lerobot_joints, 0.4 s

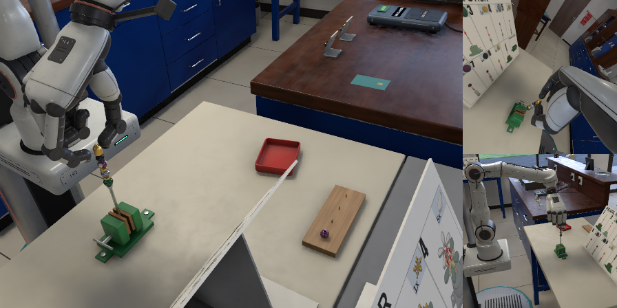R joints 4 -5 110 -65 92 71, 494 -158 190, 2 0 -100, -3 -100 0, 6, tips 24 47 154, 25 87 157, 9 61 105, -14 58 94, -31 56 84. Torso joints 409. Camera 992 -451 579, -49 62 -61, 82 57 -8
{"j1.pos": 3.5, "j2.pos": -5.4, "j3.pos": 109.8, "j4.pos": -65.2, "j5.pos": 91.5, "j6.pos": 70.6, "grip.pos": 5, "thumb_x.pos": 24.4, "thumb_y.pos": 46.5, "thumb_z.pos": 154.3, "index_x.pos": 24.9, "index_y.pos": 87.1, "index_z.pos": 157.0, "middle_x.pos": 9.3, "middle_y.pos": 61.4, "middle_z.pos": 104.7, "ring_x.pos": -14.1, "ring_y.pos": 57.6, "ring_z.pos": 93.7, "little_x.pos": -30.7, "little_y.pos": 56.0, "little_z.pos": 84.2, "t1.pos": 408.8}

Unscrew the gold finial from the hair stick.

{"j1.pos": 4.9, "j2.pos": 10.9, "j3.pos": 91.6, "j4.pos": -73.7, "j5.pos": 126.9, "j6.pos": 84.3, "grip.pos": 0, "thumb_x.pos": 24.4, "thumb_y.pos": 50.5, "thumb_z.pos": 155.3, "index_x.pos": 25.9, "index_y.pos": 82.1, "index_z.pos": 156.9, "middle_x.pos": 9.2, "middle_y.pos": 61.1, "middle_z.pos": 104.2, "ring_x.pos": -14.3, "ring_y.pos": 57.9, "ring_z.pos": 93.5, "little_x.pos": -30.6, "little_y.pos": 56.0, "little_z.pos": 83.7, "t1.pos": 408.8}
